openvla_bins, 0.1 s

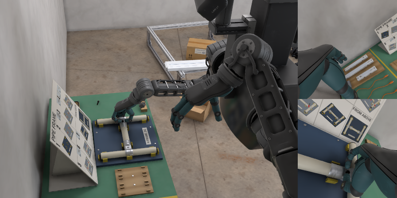R -125 111 1665, -1 81 58, -99 -7 8, 5, tips 18 32 106, 24 60 108, 6 44 66, -10 42 59. L 124 52 888, -3 81 58, 99 -8 15, 96, tips 15 12 123, 21 -106 124, 4 -106 125, -13 -107 122. Base. Camera 1848, 2 -82 -58

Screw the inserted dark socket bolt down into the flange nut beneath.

128 128 128 129 96 105 11 128 128 128 127 128 128 128 128 129 127 127 131 128 128 128 128 128 128 255 128 128 128 128 128 128 128 128 128 128 128 128 128 128 128
